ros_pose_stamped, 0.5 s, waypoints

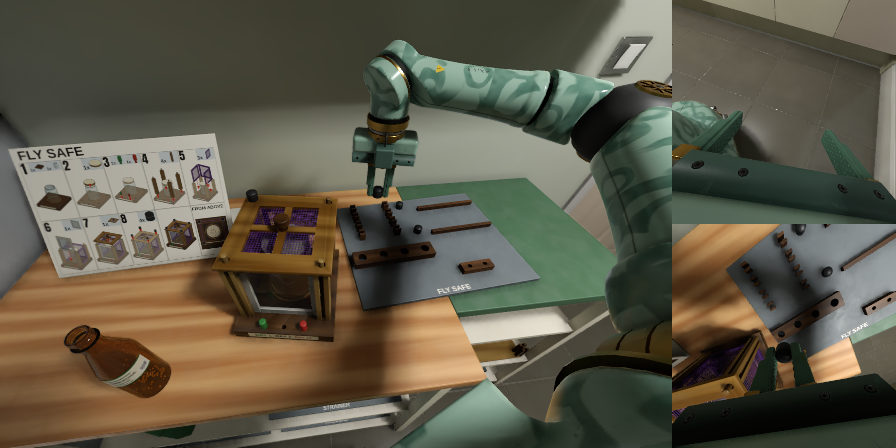R 495 -308 1031, 0 0 -100, -57 -82 0, 20. L -97 336 468, -71 -1 -71, 12 98 -13, 110. Base. Head -27 44. Camera 149 -37 1350, 64 -32 -70, -45 -89 0
right_pose: {position: {x: 0.4946, y: -0.3076, z: 1.0310}, orientation: {x: 0.954, y: -0.301, z: 0.000, w: 0.001}}
right_gripper: {position: 0.0204}
left_pose: {position: {x: -0.0971, y: 0.3361, z: 0.4678}, orientation: {x: -0.080, y: -0.920, z: 0.037, w: 0.382}}
left_gripper: {position: 0.1100}
base: {forward: 0.0000, left: 0.0000, turn_left: 0.000}
head: {pan: -0.465, tilt: 0.773}

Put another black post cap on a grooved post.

right_pose: {position: {x: 0.5009, y: -0.2271, z: 1.0945}, orientation: {x: 0.964, y: -0.267, z: 0.000, w: 0.002}}
right_gripper: {position: 0.0000}
left_pose: {position: {x: -0.0971, y: 0.3362, z: 0.4678}, orientation: {x: -0.080, y: -0.920, z: 0.037, w: 0.382}}
base: {forward: 0.0001, left: 0.0000, turn_left: 0.000}
